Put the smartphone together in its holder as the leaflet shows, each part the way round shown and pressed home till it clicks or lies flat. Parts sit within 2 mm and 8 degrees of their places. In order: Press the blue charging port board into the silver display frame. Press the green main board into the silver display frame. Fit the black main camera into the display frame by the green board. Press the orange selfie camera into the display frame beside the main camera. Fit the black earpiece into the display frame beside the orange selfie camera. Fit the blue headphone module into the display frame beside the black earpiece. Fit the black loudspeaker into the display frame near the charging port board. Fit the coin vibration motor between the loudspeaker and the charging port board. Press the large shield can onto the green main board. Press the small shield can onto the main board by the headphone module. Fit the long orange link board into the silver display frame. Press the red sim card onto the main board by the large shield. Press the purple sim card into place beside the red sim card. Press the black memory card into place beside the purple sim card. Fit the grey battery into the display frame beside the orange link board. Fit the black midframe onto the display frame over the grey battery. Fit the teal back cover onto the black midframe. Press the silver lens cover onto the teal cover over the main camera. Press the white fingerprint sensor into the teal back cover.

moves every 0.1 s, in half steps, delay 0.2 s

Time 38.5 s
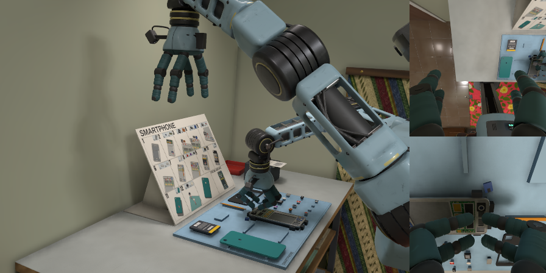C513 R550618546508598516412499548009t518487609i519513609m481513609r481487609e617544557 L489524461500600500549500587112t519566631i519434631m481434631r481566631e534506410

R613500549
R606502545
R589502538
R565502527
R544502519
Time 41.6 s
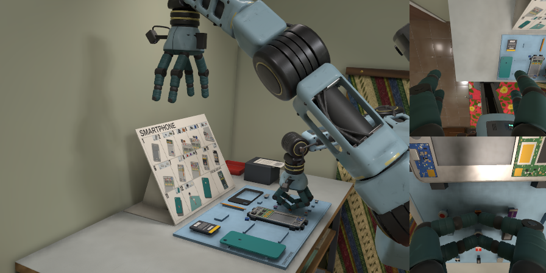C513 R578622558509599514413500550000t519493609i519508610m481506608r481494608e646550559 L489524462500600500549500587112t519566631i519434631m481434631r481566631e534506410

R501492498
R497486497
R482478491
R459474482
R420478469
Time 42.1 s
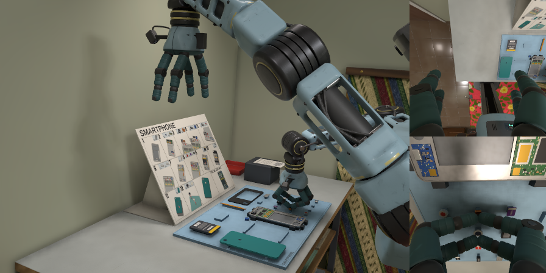C513 R577621558509599514413500550000t519493609i519508610m481506608r481494608e646549559 L489524462500600500549500587112t519566631i519434631m481434631r481566631e534506410

R387488457
R374494452500498500500
R380500453
R409506462
R439514472
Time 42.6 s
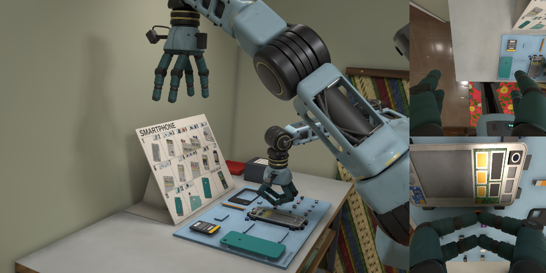C513 R558617552510598514413501550000t519493609i519508610m481506608r481494608e623544558 L489524462500600500549500587112t519566631i519434631m481434631r481566631e534506410

R467512484
hold
hold
hold
hold
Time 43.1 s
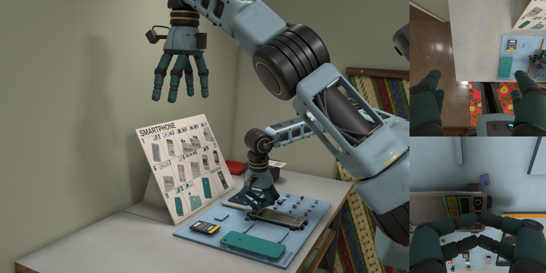C513 R548619548509599514413501549000t519493609i519508610m481506608r481494608e615545556 L489524462500600500549500587112t519566631i519434631m481434631r481566631e534505410

R502506499
R502510499t500502499i500495495
R502514499
R502512499i500496496m500498499r500502499
Rt500501500i500499500m500499500r500501500
Rt500499499i500502501m500501500r500499500
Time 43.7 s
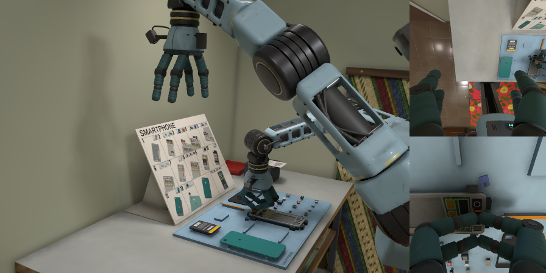C513 R548620548509599514413500549000t519493610i519508609m481506608r481494608e615546556 L489524462500600500549500587112t519566631i519434631m481434631r481566631e534505410

R501502498t500497499i500504501m500503500r500497500
Rt500496500i500504501m500504500r500496500
Rt500497500i500503500
Ri500501499
Ri500500499
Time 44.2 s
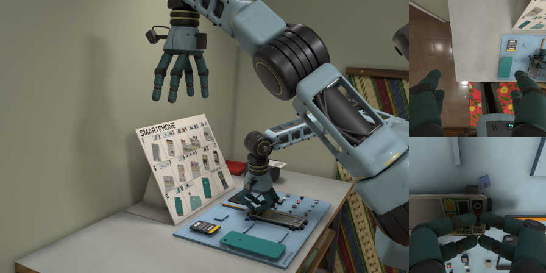C513 R548621548509599514413500549006t519489609i519511610m481510609r481491609e615546556 L489524462500600500549500587112t519566631i519434631m481434631r481566631e534505410

Rm500501500r500499500
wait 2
R504498501
R505494505t500505500i500495499m500495500r500505500
hold
Rt500505500i500495500m500495500
Rt500504500i500495500m500496500r500504500
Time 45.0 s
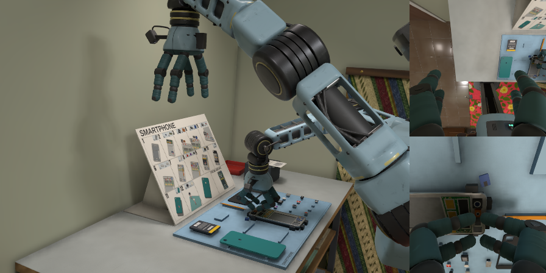C513 R548620548509599514413500549000t519492609i519509609m481508609r481492609e615545557 L489524462500600500549500587112t519566631i519434631m481434631r481566631e534505410

R502500499t500502499i500498499m500498499r500503499
R502504499t500502498i500497498m500497498r500503498
R502508499t500502498r500503498
R502514499
R501520498e494500498
R501524498t500503498i500496497m500496497r500504497e492502498
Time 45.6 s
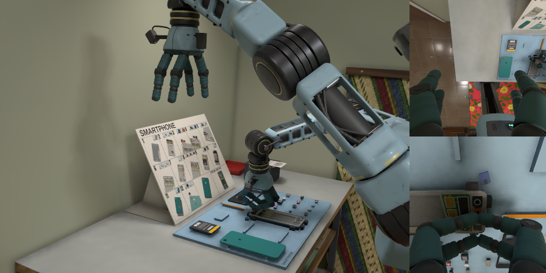C513 R548621549509599514413500549000t519494609i519507609m481506609r481494609e616546557 L489524462500600500549500587112t519566631i519434631m481434631r481566631e534505410

R502526499t500505498i500493496m500492495r500508495e492502498
R502524499t500506497i500491495m500490493r500510493
Rr500509493
hold
R502520501
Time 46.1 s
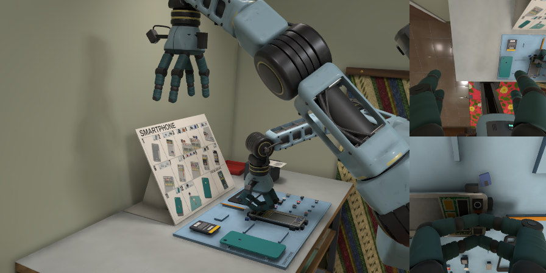C513 R548622548508599514413500549000t518496606i519506606m481505609r481495609e615546557 L490524461500600500549500587112t519566631i519434631m481434631r481566631e534505410

hold
hold
R502498501
R506478502
R517472513t500502500i500495498m500495495r500505495
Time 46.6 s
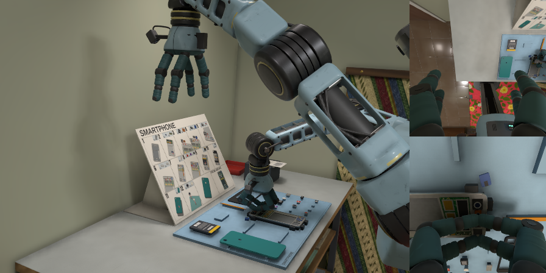C513 R548622548507599513413500549000t518496606i519506606m481505609r481495609e615546557 L489524461500600500549500587112t519566631i519434631m481434631r481566631e534506411

R534472526t500496501i500501500m500502499r500498499
R568482553502500501500t500493501i500506501m500507500r500493500
R598492578t500493501i500506501
R619500601r500495501
R631502610
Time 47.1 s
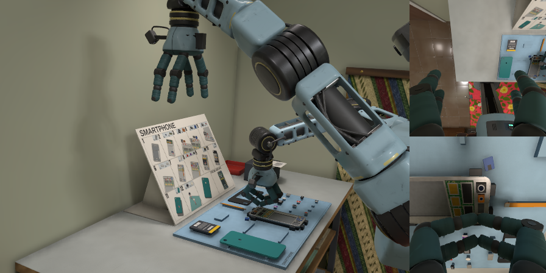C513 R555618554508599514413500549003t519490609i519509608m481509608r481491608e627545559 L489524461500600500549500587112t519566631i519434631m481434631r481566631e534505410

R634502613
R633502609
R618502596
R600502581
R573502558
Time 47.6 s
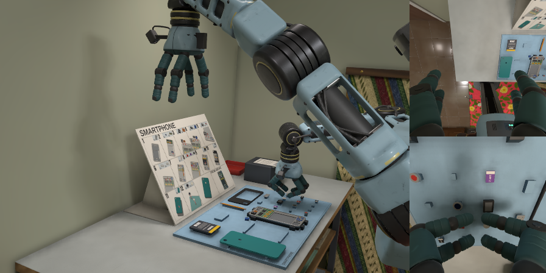C513 R581618577507599514413499549009t519487609i519512609m481512609r481487609e654552557 L489524462500600500549500587112t519566631i519434631m481434631r481566631e534505410

R549502539
R527500520
hold
hold
hold
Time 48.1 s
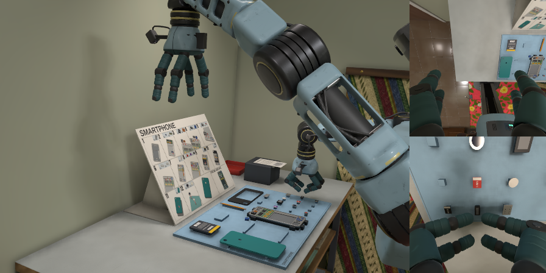C513 R594618587508599514413500549009t519487609i519512609m481512609r481487609e662554555 L489524462500600500549500587112t519566631i519434631m481434631r481566631e534506410

hold
R500510500
R500518500
R498524499
R499522498502500499500
R499518498
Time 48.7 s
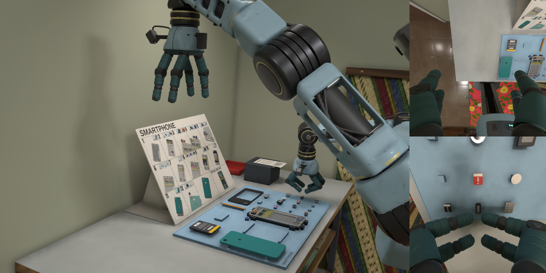C513 R594619587508599514413500549009t519487609i519512609m481512609r481487609e661554555 L489524462500600500549500587112t519566631i519434631m481434631r481566631e534505410

R501512498
hold
hold
hold
Rt500505500i500495500m500495501r500505500
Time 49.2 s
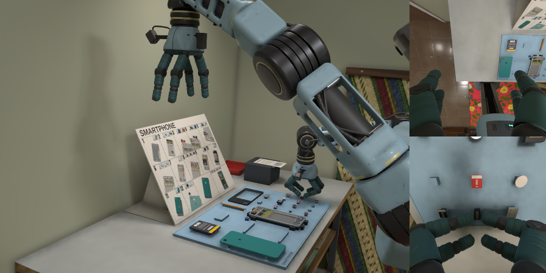C513 R594622588509598515413500549009t519487609i519512609m481512609r481487609e660554555 L489524462500600500549500587112t519566631i519434631m481434631r481566631e534505410

hold
Rt500505500i500495500m500495500r500505500
Rt500505500i500495500m500495500r500505500
Rt500502499i500498499m500498499r500502499
Rt500502498i500497497m500498498r500502498
hold
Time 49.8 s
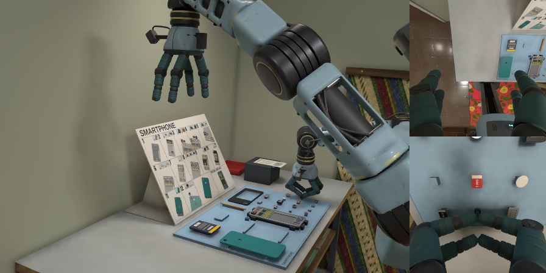C513 R594622588509598515413500549000t519493610i519508610m481507610r481493610e661554555 L489524462500600500549500587112t519566631i519434631m481434631r481566631e534505410

hold
hold
hold
R501496496
R501492496
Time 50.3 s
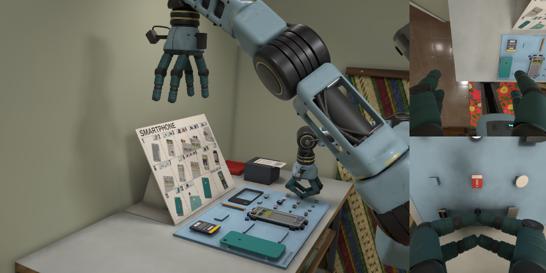C513 R594622588509598515413500549000t519493610i519508609m481506609r481493608e661554555 L489524462500600500549500587112t519566631i519434631m481434631r481566631e534505410

R497486495
R487478486
R468472472
R438476447
R408486422e421468521
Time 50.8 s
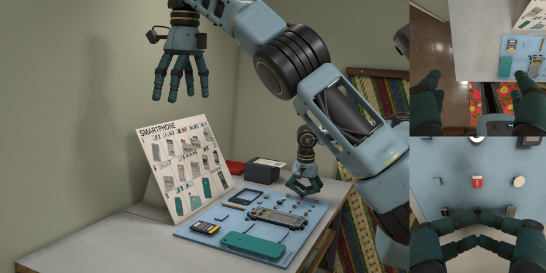C513 R593620586509598515413500549000t519492610i519508609m481506609r481493608e660554555 L489524462500600500549500587112t519566631i519434631m481434631r481566631e534505410

R386496403e396460522 Le499506510
R376498394e380456518
R375500391
R378500394
R390504404
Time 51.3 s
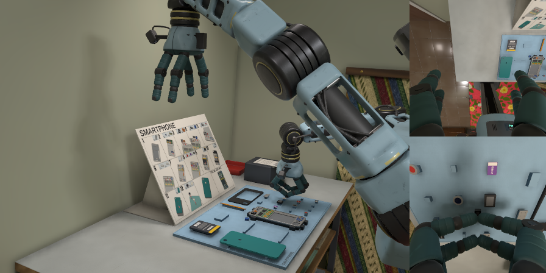C513 R572617570509598516413500549000t519492610i519508609m481506609r481493608e639547559 L489524462500600500549500587112t519566631i519434631m481434631r481566631e534506410

R407504417
R432510439
R456514458
R477514477
R489508488
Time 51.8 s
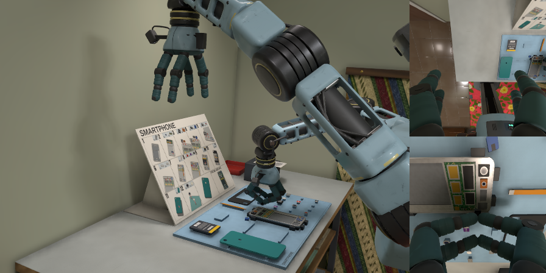C513 R552618553510598516413501549000t519492610i519508609m481506609r481493608e619545557 L489524462500600500549500587112t519566631i519434631m481434631r481566631e534506410

hold
hold
hold
R502506499
R502510499
R501512498
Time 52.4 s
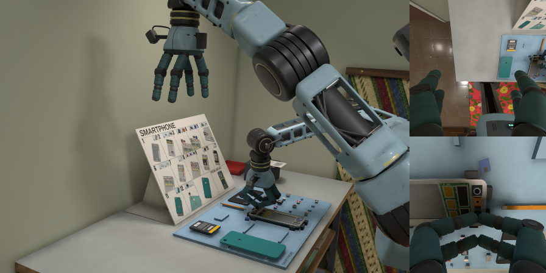C513 R550619551509598515413500549000t519492610i519508609m481506609r481493608e618545557 L489524462500600500549500587112t519566631i519434631m481434631r481566631e534506410

R501510498t500501499i500498499r500501499
R501508498i500499500m500499500r500501500
Rt500499500i500501500m500501500r500499500
Rt500496500i500504500m500504500r500497500
Rr500496500
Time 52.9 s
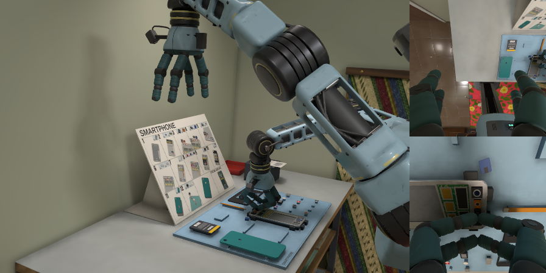C513 R550621551509598515413500549000t519492609i519508609m481507609r481493609e617546557 L489524462500600500549500587112t519566631i519434631m481434631r481566631e534506410

Rm500503500
Ri500501500m500502500
hold
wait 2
R501492498
R501484496500502500500t500497499i500502499m500503500r500497500
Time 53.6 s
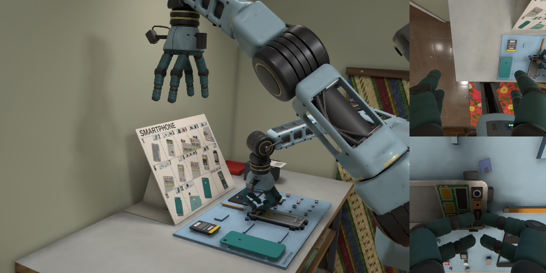C513 R550621551509598515413500549007t519489609i519512609m481511609r481489609e617546557 L489524462500600500549500587112t519566631i519434631m481434631r481566631e534506410

R500478492502510499500
R498480487503524497500t500498500i500502500e481484493
R493488475508546494500e461482485
R487494465511568491500
R484496456512584487500
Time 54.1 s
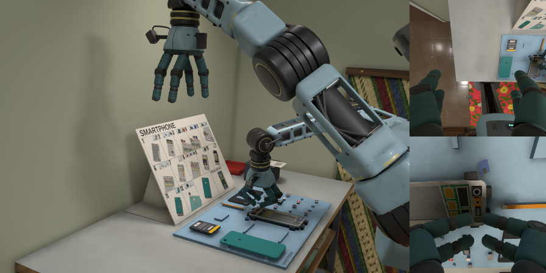C513 R550618551510598516416500554011t519486609i519513609m481514609r481487609e617544557 L489524462500600500549500587112t519566631i519434631m481434631r481566631e534506410

R480496453513592485500
R477498450511594482500
R477498450509590482500
R478500454505580483500
R482504462504568485500
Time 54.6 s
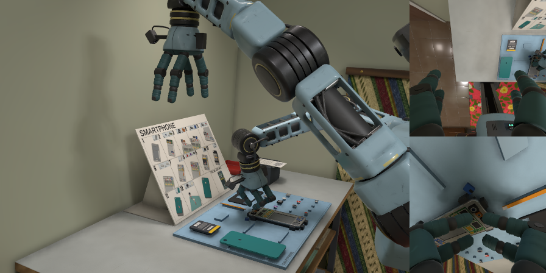C513 R546617542530595511464501593012t519486609i519514609m481514609r481486609e600544550 L489524462500600500549500587112t519566631i519434631m481434631r481566631e534506411

R487508471501550488500
R491510479500534494500
R497508489501518498500
R500504494500508500500
hold
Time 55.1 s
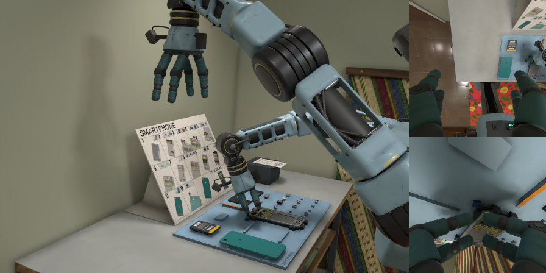C513 R543618535541591498505500600012t519486609i519514609m481514609r481486609e594547546 L489524461500600500549500587112t519566631i519434631m481434631r481566631e534506410

hold
hold
R502510501
R502520501
R502526501
R502524501
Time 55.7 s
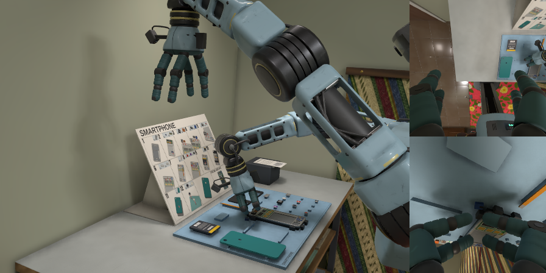C513 R543619535541591497507500600012t519486609i519514609m481514609r481486609e593548546 L489524461500600500549500587112t519566631i519434631m481434631r481566631e534506410

R502520501
R502514499
hold
hold
hold
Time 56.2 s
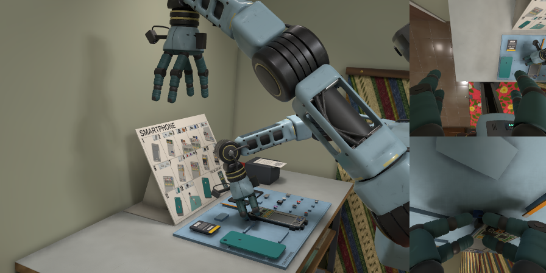C513 R543623535541591497507500600012t519486609i519514609m481514609r481486609e593550545 L489524461500600500549500587112t519566631i519434631m481434631r481566631e534506410

Rt500505500i500495500m500495500r500505500
hold
Rt500505500i500495500m500495500r500505500
Rt500503500i500499500m500495500r500505500
Rt500500499m500495500r500505500
Rt500501499i500498499m500500499r500500499
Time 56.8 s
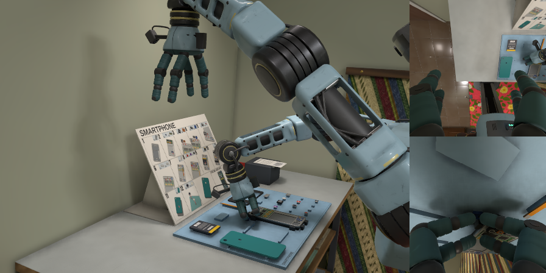C513 R543623535541591497506500600004t519490610i519510610m481509609r481491609e593550545 L489524461500600500549500587112t519566631i519434631m481434631r481566631e534506410

Rt500503498i500496497m500499498r500501498
Rt500504497i500494496m500497496r500503496
hold
Rm500497498r500503498
hold
